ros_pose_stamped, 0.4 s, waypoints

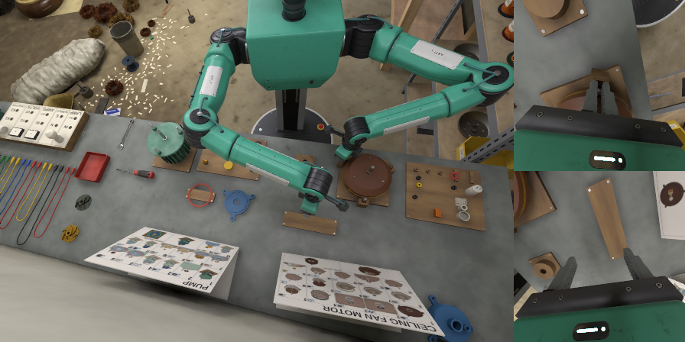R 632 46 934, 0 0 -100, 93 -36 0, 80. L 421 196 853, 0 0 -100, -73 68 0, 8. Base. Camera 864 -38 1810, -38 -11 -92, -2 99 -12
right_pose: {position: {x: 0.6320, y: 0.0462, z: 0.9344}, orientation: {x: -0.825, y: -0.565, z: -0.002, w: 0.001}}
right_gripper: {position: 0.0801}
left_pose: {position: {x: 0.4213, y: 0.1964, z: 0.8529}, orientation: {x: -0.401, y: 0.916, z: -0.002, w: 0.000}}
left_gripper: {position: 0.0076}
base: {forward: 0.0000, left: 0.0000, turn_left: 0.000}

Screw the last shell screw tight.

right_pose: {position: {x: 0.6319, y: 0.0461, z: 0.9341}, orientation: {x: -0.825, y: -0.565, z: -0.002, w: 0.001}}
left_pose: {position: {x: 0.4189, y: 0.2004, z: 0.8529}, orientation: {x: -0.076, y: 0.997, z: -0.003, w: -0.001}}
left_gripper: {position: 0.0225}
